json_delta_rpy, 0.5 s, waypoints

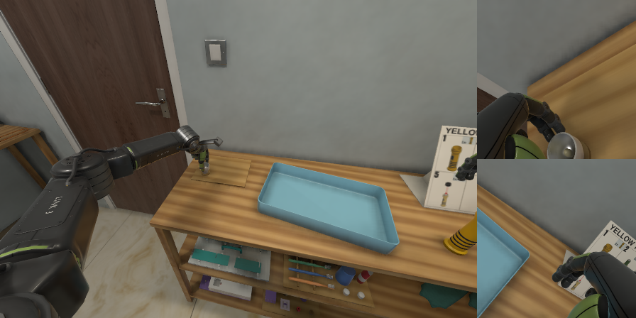R 559 -336 277, 0 1 -100, 100 9 0, 76, tips 15 1 124, 24 92 126, 7 92 125, -10 40 66, -22 39 60. L 650 417 56, 0 -1 -100, -94 -35 0, 37, tips 15 -19 124, 24 -72 125, 6 -71 125, -10 -41 65, -21 -39 58. Base. Head 22 36. Camera 104 33 560, 75 30 -59, 37 -93 0

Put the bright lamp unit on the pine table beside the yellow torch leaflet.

{"right": {"position": {"x": 0.0, "y": 0.2, "z": -0.1}, "thumb": {"thumb_x": 0.0, "thumb_y": -0.5, "thumb_z": 0.7}, "index": {"index_x": 0.0, "index_y": 0.4, "index_z": 0.1}, "middle": {"middle_x": 0.1, "middle_y": 0.2, "middle_z": 0.0}, "ring": {"ring_x": -0.2, "ring_y": 0.0, "ring_z": -0.7}, "little": {"little_x": 0.2, "little_y": 0.0, "little_z": 0.1}}, "left": {"position": {"x": -0.7, "y": -0.8, "z": 54.5}, "rotation": {"roll": 0.0, "pitch": 0.1, "yaw": -0.8}, "grip": 0.23, "thumb": {"thumb_x": 1.2, "thumb_y": -10.5, "thumb_z": -1.6}, "index": {"index_x": -0.6, "index_y": 6.1, "index_z": -0.6}, "middle": {"middle_x": 0.2, "middle_y": 5.2, "middle_z": -1.0}, "ring": {"ring_x": 0.1, "ring_y": 0.1, "ring_z": -5.7}, "little": {"little_x": 1.1, "little_y": -1.1, "little_z": -4.2}}, "head": {"pan": -0.1, "tilt": 0.0}}
